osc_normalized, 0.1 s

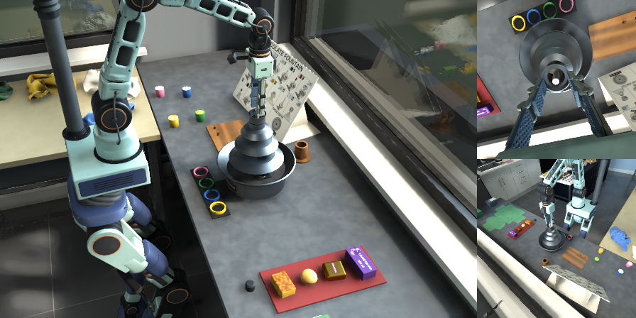R 480 -33 1080, -1 0 -100, 8 100 0, 44. Base. Camera -76 -1336 1971, 28 74 -62, 94 -35 0

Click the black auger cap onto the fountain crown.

[-0.004, -0.006, 0.028, -0.007, 0.001, -0.001, 0.37, 0.000, 0.000, 0.000]
